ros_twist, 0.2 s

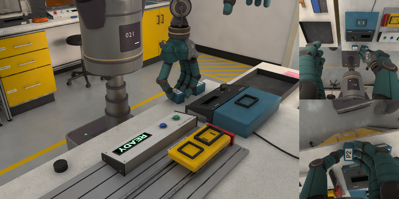R 597 -134 47, 0 0 -100, 21 98 0, 35, tips 0 -34 231, 37 29 234, 0 29 234, -37 29 234. L 751 56 396, 0 0 -100, 0 -100 0, 202, tips 0 120 232, 37 -117 234, 0 -117 234, -37 -117 234. Camera 1235 -946 558, -62 63 -47, 72 70 -1

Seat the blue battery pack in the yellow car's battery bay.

right_twist: {linear: {x: 0.000, y: 0.000, z: 0.000}, angular: {x: 0.00, y: 0.00, z: 0.00}}
right_gripper: {position: 0.020}
right_thumb: {thumb_x: 0.000, thumb_y: 0.000, thumb_z: 0.000}
right_index: {index_x: 0.000, index_y: -0.007, index_z: 0.001}
right_middle: {middle_x: 0.000, middle_y: 0.000, middle_z: 0.000}
right_ring: {ring_x: 0.000, ring_y: -0.007, ring_z: 0.001}
left_twist: {linear: {x: 0.000, y: 0.000, z: 0.000}, angular: {x: 0.00, y: 0.00, z: 0.00}}
left_gripper: {position: 0.202}
left_thumb: {thumb_x: 0.000, thumb_y: 0.000, thumb_z: 0.000}
left_index: {index_x: 0.000, index_y: 0.000, index_z: 0.000}
left_middle: {middle_x: 0.000, middle_y: 0.000, middle_z: 0.000}
left_ring: {ring_x: 0.000, ring_y: 0.000, ring_z: 0.000}
